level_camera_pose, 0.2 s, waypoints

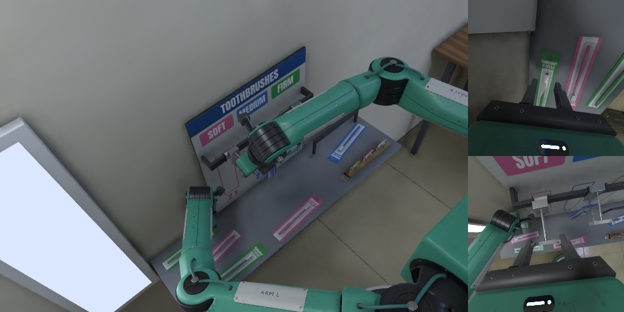R -59 830 582, -26 90 34, 78 -1 62, 56. L -259 1151 559, -17 98 -1, 61 10 -79, 35. Base. Camera 1217, -10 80 60, 99 13 0
R485707395474590534578499562056 L435788390483598499561510421035 B500500500

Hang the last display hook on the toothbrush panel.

R484707397475591533578499562051
